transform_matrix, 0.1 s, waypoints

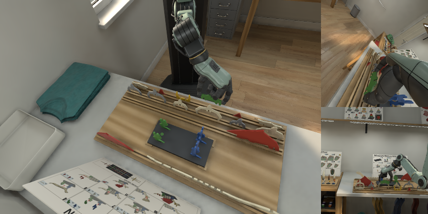R 549 116 113, 21 -8 -97, 43 90 2, 53, tips 20 6 149, 19 104 150, 8 53 76, -13 50 68. Base. Camera 936 26 656, -52 -17 -84, -10 99 -14
matrix: -0.876 0.431 0.214 0.549 0.424 0.902 -0.081 0.116 -0.228 0.019 -0.973 0.113; gripper: 0.053; thumb: 0.020 0.006 0.149; index: 0.019 0.104 0.150; middle: 0.008 0.053 0.076; ring: -0.013 0.050 0.068
base: 0.000 0.000 0.000

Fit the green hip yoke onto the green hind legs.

matrix: -0.714 0.678 0.177 0.567 0.663 0.735 -0.140 0.090 -0.225 0.018 -0.974 0.164; gripper: 0.038; thumb: 0.020 0.018 0.149; index: 0.020 0.092 0.150; ring: -0.013 0.051 0.068
base: 0.001 0.000 0.000
